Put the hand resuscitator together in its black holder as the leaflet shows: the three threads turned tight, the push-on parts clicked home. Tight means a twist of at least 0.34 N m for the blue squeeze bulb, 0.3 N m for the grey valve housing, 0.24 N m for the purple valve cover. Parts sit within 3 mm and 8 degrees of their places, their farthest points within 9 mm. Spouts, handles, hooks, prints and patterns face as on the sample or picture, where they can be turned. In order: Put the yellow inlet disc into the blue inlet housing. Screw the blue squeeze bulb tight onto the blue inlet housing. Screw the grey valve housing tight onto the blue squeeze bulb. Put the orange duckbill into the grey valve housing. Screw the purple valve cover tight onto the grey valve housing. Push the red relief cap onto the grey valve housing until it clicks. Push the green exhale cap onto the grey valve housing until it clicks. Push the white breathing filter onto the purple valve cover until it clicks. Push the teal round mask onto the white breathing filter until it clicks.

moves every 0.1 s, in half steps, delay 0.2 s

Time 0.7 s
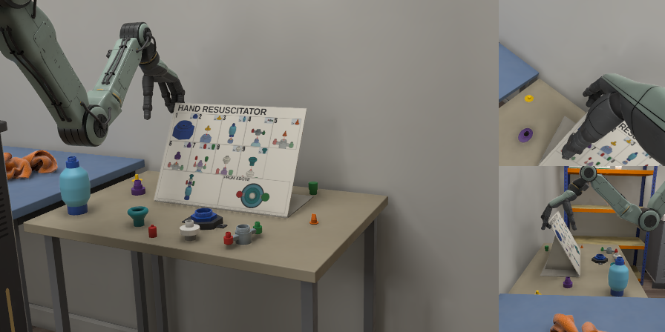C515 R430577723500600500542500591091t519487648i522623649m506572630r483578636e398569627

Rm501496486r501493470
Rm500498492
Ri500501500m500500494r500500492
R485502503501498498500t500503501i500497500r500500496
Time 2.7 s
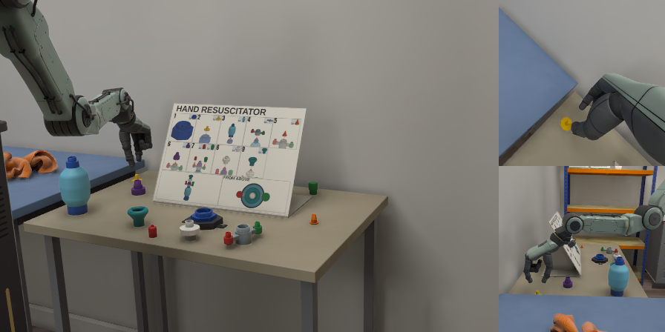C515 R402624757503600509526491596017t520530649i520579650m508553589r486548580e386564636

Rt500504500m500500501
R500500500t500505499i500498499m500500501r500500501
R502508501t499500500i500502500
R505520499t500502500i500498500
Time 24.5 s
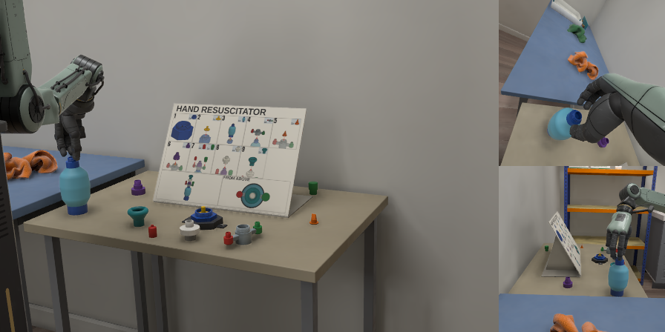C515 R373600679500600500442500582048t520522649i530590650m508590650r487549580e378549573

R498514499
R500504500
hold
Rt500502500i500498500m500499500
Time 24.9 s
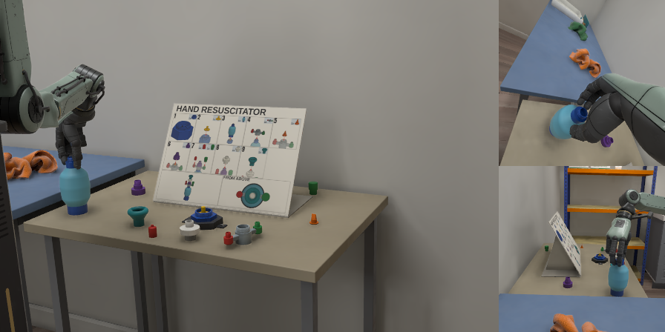C515 R373603679500600501442500582048t520522649i530590650m508590650r487549580e378549573

Rt500505500i500495500m500495500
Rt500508500i500492500m500492500
Rt500510500i500490500m500490500
Rt500511500i500489500m500489500
Rt500502500i500499500m500499500
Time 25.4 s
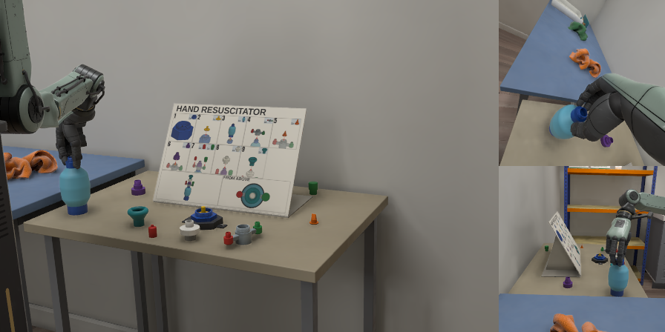C515 R373603679500600501442500582033t520530649i530582650m508582650r487549580e378549573

Rt501510497i499496498m500498498r500500497
Rt502519494i499493497m500495496r500500496
Rt502521493i499490497m500491496
Rt502521494i499487497m500489497r500500497
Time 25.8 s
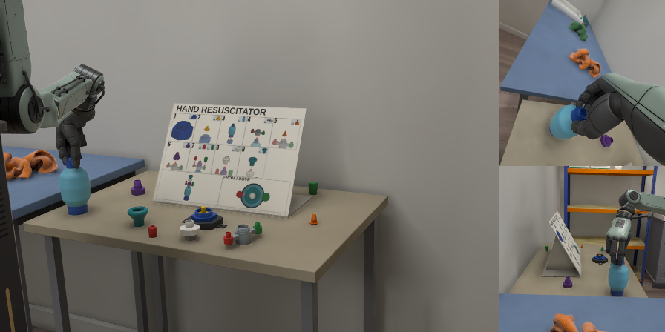C515 R373603679500600500442500582028t520533648i531581650m508580649r487549577e378549573

Rr500500497
Rr500500497
Rr500500497
R500496500r500501497
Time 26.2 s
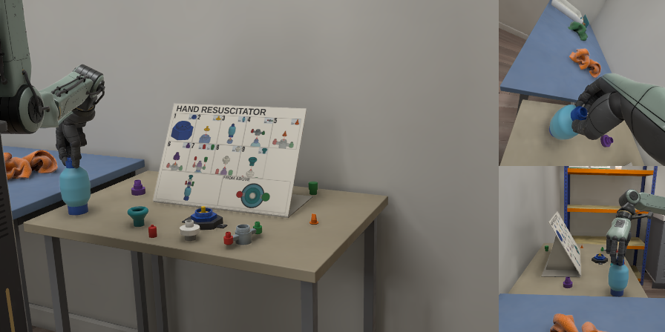C515 R373603679500600501442500582027t520533648i531580650m508579650r487549573e378549573

R504480498
R515464495r500501497
R538462487500498500500
R563464479
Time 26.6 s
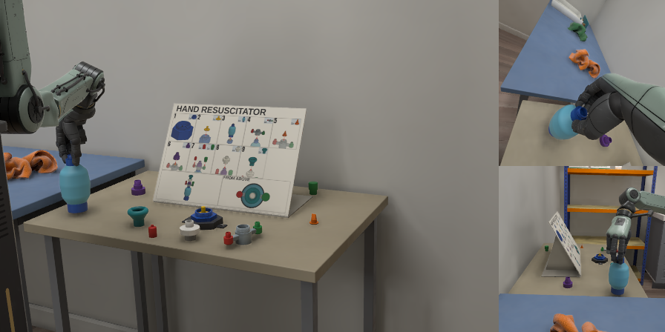C515 R375599679500600501442500582027t520533648i531580650m508579650r487550570e378549573

R582468474r500501498
R592472471
R596474466
R599474466498502499500
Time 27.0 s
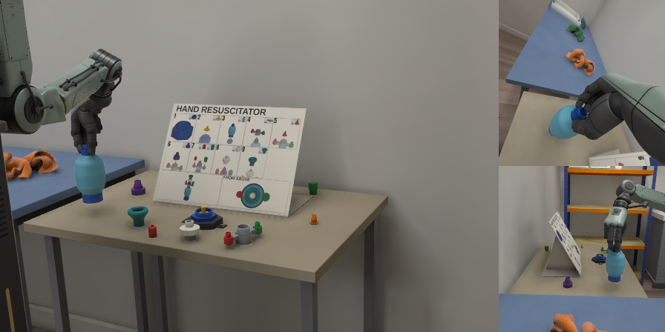C515 R391592673500600501442499581027t520533648i531580650m508579650r487551567e378549574

R599476466
R598478465
R592482466
R587486467
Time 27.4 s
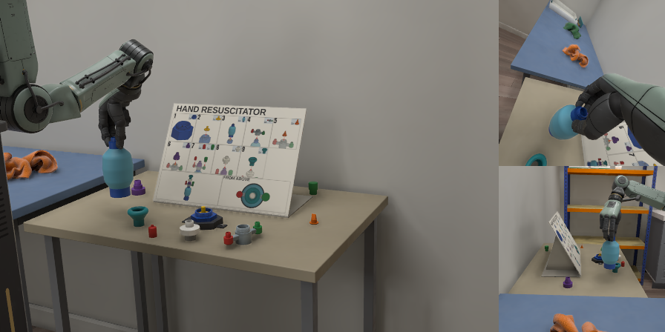C515 R413586665499600501442499582027t520533648i531580650m508579650r487551567e382549578

R584488468
R584490468
R590492465
R596494464
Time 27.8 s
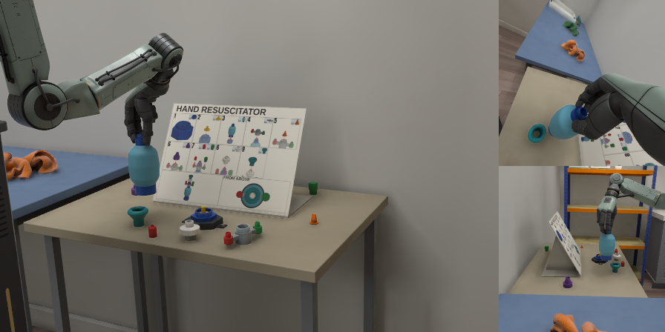C515 R431584658499600501442499582027t520533648i531580650m508579650r487551567e389548582

R600496461
R598500460
R589508464
R576518470
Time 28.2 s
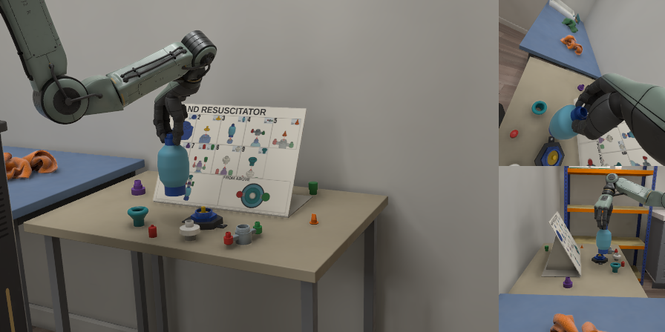C515 R453583649499600501442499582027t520533648i531580650m508579650r487551567e402545586

R554526479
R533530487498502499500
R515520495
R503506499
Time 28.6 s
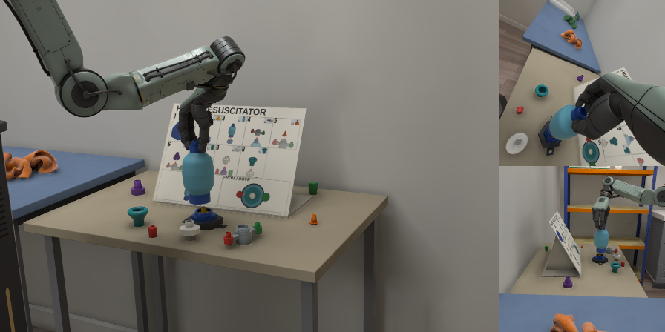C515 R466589644499600501443499582027t520533648i531580650m508579650r487551567e410543587

hold
hold
hold
R500504500
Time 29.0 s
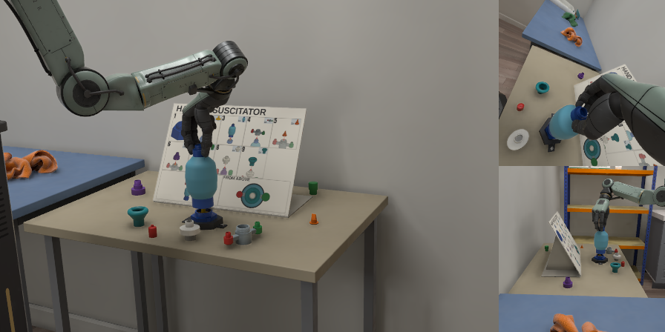C515 R466590644500600500443500582027t520533648i531580650m508579650r487551567e410543587

R500510500502500501500
R499510502
R501510503503498499500
R502510501
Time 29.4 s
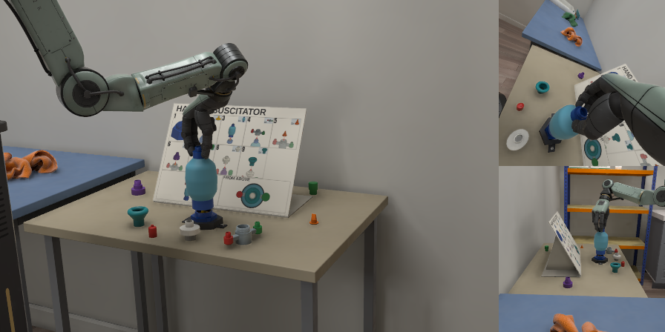C515 R466591644499600501443499582027t520533648i531580650m508579650r487551567e410543587

R500508500502500501500
R500508500
R500510500
R500510500
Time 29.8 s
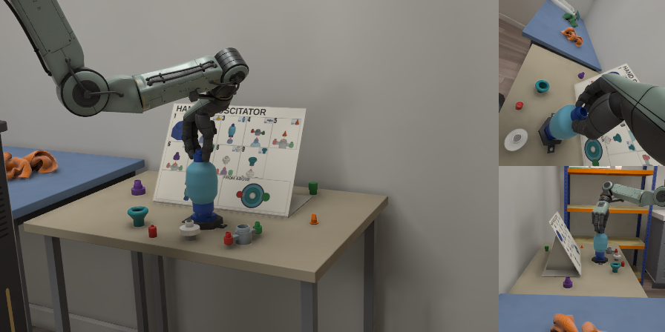C515 R466594645499600502442497582027t520533648i531580650m508579650r487551567e410543587

R500508500
R500506500
R500500500
hold
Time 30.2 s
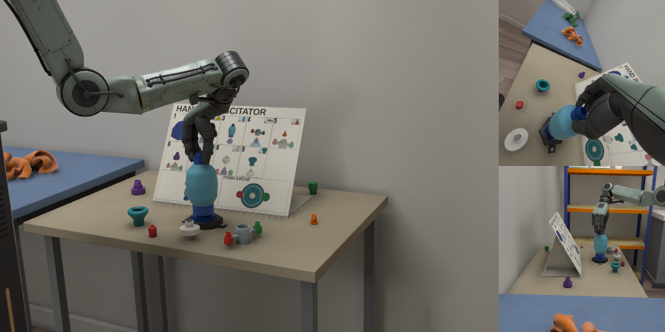C515 R466595644499600503442497582027t520533648i531580650m508579650r487551567e410543587

hold
hold
hold
hold
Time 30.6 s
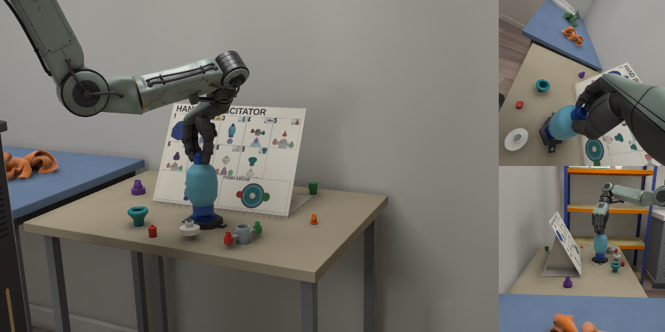C515 R466595644499600502442497582027t520533648i531580650m508579650r487551567e410543587

R500502500500520500500
R500502500500542500500t503520494i497487496r500501500
R497502498500564500500
R497504498500580500500
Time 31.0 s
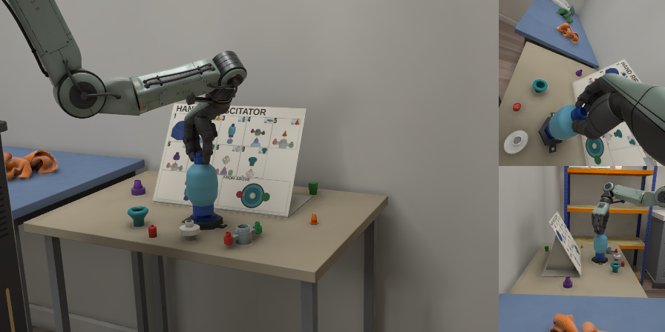C515 R466595645499600502461498592027t520533648i531580650m508579650r487552567e406544585

R498502499501584498500
R498502499501580498500
R498502499501574498500
R499502502501566498500
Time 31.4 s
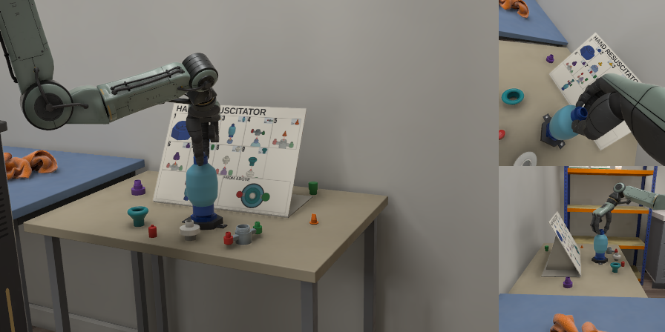C515 R466595644501600502521498598027t520533648i530580650m508579650r487552567e388548578

R499502502500562500500
R498502499500560500500
R498502499501556498500
R499502502501554498500
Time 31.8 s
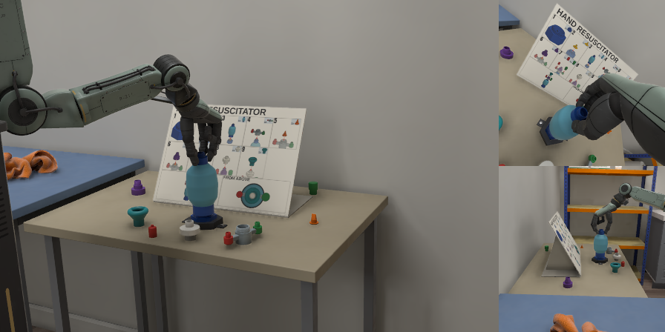C515 R466595644501600501559498581027t520533648i530580650m508579650r487552567e378549573

R499502502501552498500
R499502502500552500500
R499502502500552500500
R499502502500552500500
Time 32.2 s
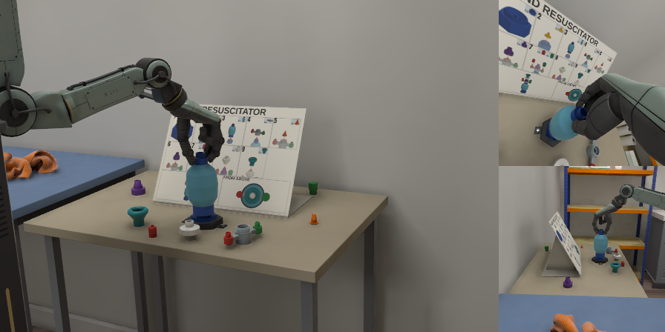C515 R465595644502600501586498551027t520533648i530580650m508579650r487552567e375549571

R499502502498552499500
R499502502498556499500
R499502502500560500500
R499502502500562500500
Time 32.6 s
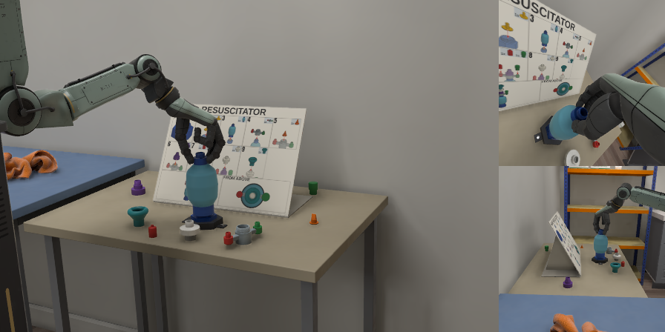C515 R465595644502600500599498513027t520533648i530580650m508579650r487552567e377549573

R499502502499570502500
R499502502499576502500
R501502503497580501500
R501502503497584501500
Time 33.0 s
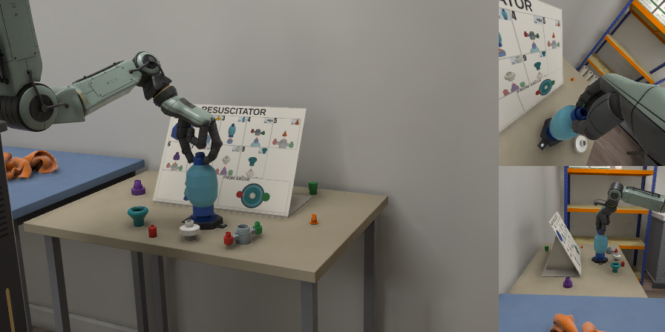C515 R465595644502600500592498462027t520533648i530580650m508579650r487552567e385548583

R499502502499574502500
R499502502499556502500t502518495i499490497m500492496
R499502502499534502500t501508499i500496499m500497499
Rt500499500i500501500m500500501
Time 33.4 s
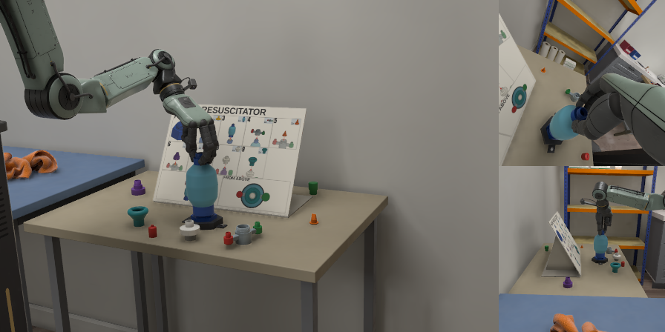C515 R465595645502600498559498420027t520533648i530580650m508579649r487552567e394545597

Rm500500501
Rm500500499
R500502500t500499500i499501500m500501499
Rt500498500i500502500m500502500
Rt501496500i500504500m500504500
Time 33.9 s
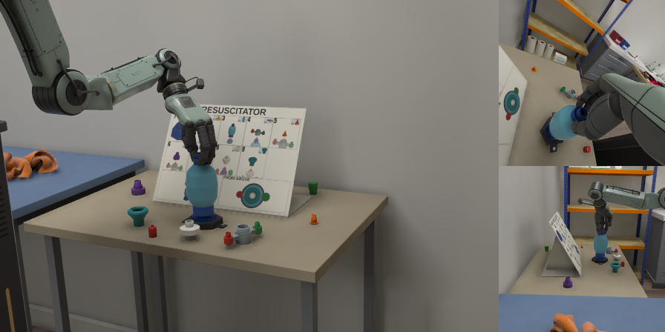C515 R465595645501600498555498416032t520531648i530582650m508581649r487552567e395544599

Rt501497500
Rt500499500i500501500r500499501
R500500500500498500500t500499500m500501500r500498506
R500500500500482500500t499497500i500502500m500503500r500497508
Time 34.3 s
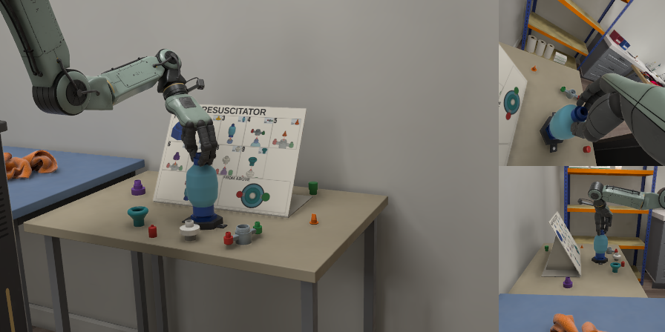C515 R465595645501600498555498416038t520527648i530585650m508585650r487552567e395544599

R502498501502462501500r500497508
R500496500503440502500r500499506
R498498499503422502500r500500504
R499500497502418501500r500500503
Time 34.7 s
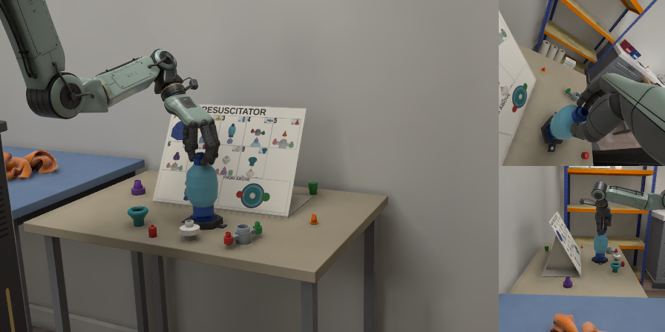C515 R465595645500600499581500441044t519525648i530587650m508588650r487548577e391546592

R499500497500422500500
R500500500501426498500r500500501
R500500500503432499500
R500500500503440499500
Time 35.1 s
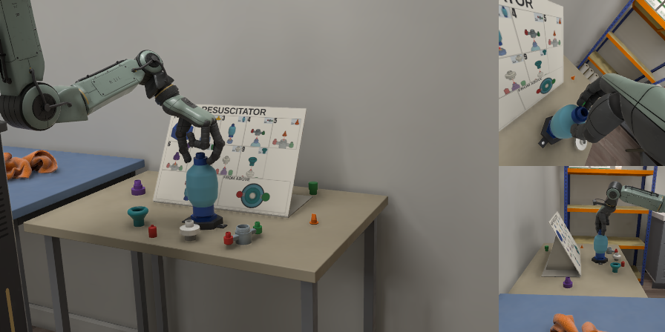C515 R465595645500600499599500489044t519524648i530587650m508588650r487548580e382549578

R501500498503442499500
R501500498501444498500
R501500498501446498500
R500498500502446501500
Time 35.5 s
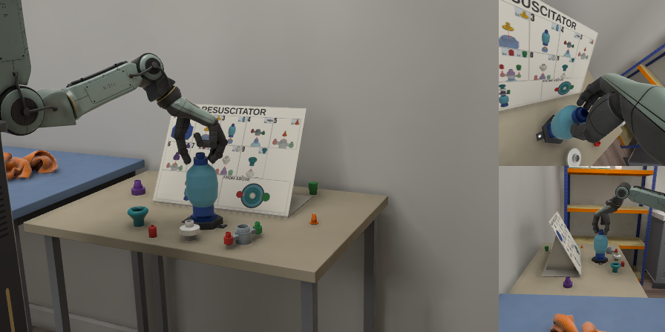C515 R465595645500600499594500534044t519524648i530587650m508588650r487548580e376549572

R500500500502446501500
R501500498500446500500
R501500498500446500500
R501500498500444500500
